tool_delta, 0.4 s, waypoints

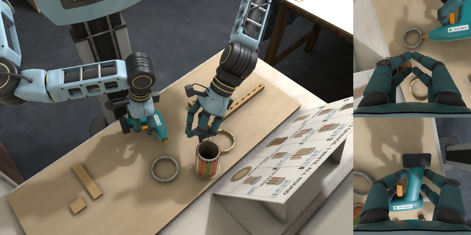R -131 702 471, -14 99 1, -35 -6 94, 29, tips 19 -17 131, 19 29 131, -19 26 131, -19 -38 131. L 31 652 403, -45 80 -40, -29 29 91, 0, tips 18 6 131, 19 -7 130, -19 -7 131, -19 7 131. Base. Camera 777, -2 82 57, 100 3 0

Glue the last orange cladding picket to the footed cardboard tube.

R500500499500500500485t500505499i501493499m504492499r500506500 L500502500509500506513t500511500i500491500m500492499r500508499 B500500500
